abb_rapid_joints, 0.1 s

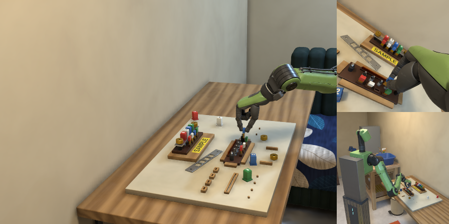R joints -13 34 122 -77 53, 422 -352 925, 9 -7 -99, 81 -57 12, 0, tips 15 39 125, 16 58 126, 7 44 68, -10 41 61. Torso joints 793. Base. Camera 896 947 1491, -15 -93 -34, -98 18 -5
MoveAbsJ [-12.6,34.5,121.9,-76.9,52.8], vmax, fine, tool0;
g_MoveTo 0.0;
Set_thumb [15.2,38.6,124.6];
Set_index [16.0,57.5,126.2];
Set_middle [6.6,43.5,68.4];
Set_ring [-9.7,41.2,60.9];
Set_torso [792.8];
Set_base [0.0,0.0,0.0];

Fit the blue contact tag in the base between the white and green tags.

MoveAbsJ [-13.1,32.2,119.2,-73.5,51.0], vmax, fine, tool0;
Set_thumb [16.1,44.8,122.8];
Set_index [16.9,51.6,124.5];
Set_middle [6.5,43.4,69.0];
Set_ring [-9.8,41.2,60.8];
